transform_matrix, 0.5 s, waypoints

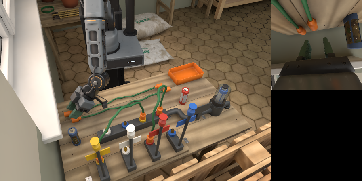R 494 -204 75, 14 -69 -71, 98 19 0, 38. Base. Camera 1049 -69 752, -66 17 -73, 23 97 1
matrix: -0.133 0.981 0.138 0.494 0.694 0.192 -0.694 -0.204 -0.708 0.003 -0.706 0.075; gripper: 0.038
base: 0.000 0.000 0.000

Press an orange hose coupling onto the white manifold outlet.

matrix: -0.132 0.982 0.136 0.492 0.695 0.190 -0.693 -0.203 -0.707 0.004 -0.707 0.055
